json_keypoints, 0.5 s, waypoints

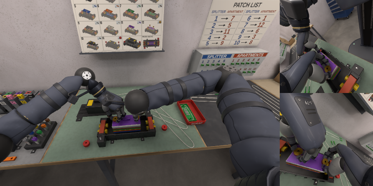R 459 -137 98, 0 1 -100, 90 -45 0, 16, tips 14 32 124, 24 63 125, 6 62 125, -10 42 57, -22 41 52. L 488 -40 98, -1 0 -100, 59 80 0, 16, tips 16 -32 124, 24 -63 125, 6 -62 125, -10 -42 56, -22 -42 51. Base. Head -20 39. Camera 132 -30 518, 73 -27 -63, -35 -94 0
{"right": {"points": [459.3, -138.0, 217.7, 443.2, -129.2, 97.8, 475.3, -145.2, 97.7], "thumb": [14.3, 31.6, 123.8], "index": [24.2, 62.8, 124.7], "middle": [5.6, 62.1, 124.9], "ring": [-9.7, 42.0, 56.7], "little": [-21.8, 41.3, 51.7]}, "left": {"points": [488.7, -39.8, 217.7, 498.3, -25.4, 97.6, 477.2, -54.0, 97.8], "thumb": [16.0, -31.9, 123.8], "index": [24.3, -62.7, 125.1], "middle": [5.8, -62.5, 124.5], "ring": [-10.0, -41.6, 56.4], "little": [-21.8, -41.6, 51.3]}, "base": [0.0, 0.0, 0.000], "head": [-0.357, 0.675]}

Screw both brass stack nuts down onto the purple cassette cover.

{"right": {"points": [459.8, -137.6, 218.7, 441.7, -124.2, 98.7, 477.9, -150.2, 98.7], "thumb": [14.5, 28.8, 124.1], "index": [24.4, 67.7, 124.9], "middle": [5.6, 67.2, 125.4], "ring": [-9.8, 41.4, 56.8], "little": [-21.1, 40.5, 52.3]}, "left": {"points": [487.9, -39.8, 218.3, 503.6, -24.4, 98.2, 472.0, -55.5, 98.3], "thumb": [15.5, -27.1, 123.8], "index": [24.6, -67.1, 125.0], "middle": [5.7, -67.3, 124.1], "ring": [-10.1, -40.8, 57.2], "little": [-21.8, -41.6, 52.4]}}
